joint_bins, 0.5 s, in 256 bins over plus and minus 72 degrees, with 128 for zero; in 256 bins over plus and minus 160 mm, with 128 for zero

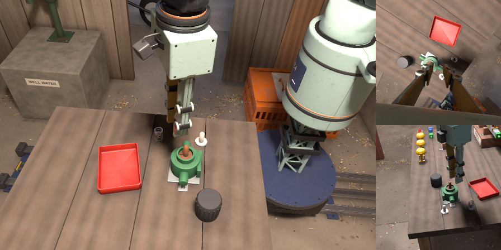R joints -43 34 110 -1 36 -160, 552 484 146, 1 0 -100, 41 -91 1, 35. Torso joints 153. Camera 521 946 620, 1 -69 -73, -100 -7 5

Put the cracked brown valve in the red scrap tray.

124 133 130 128 121 132 51 128
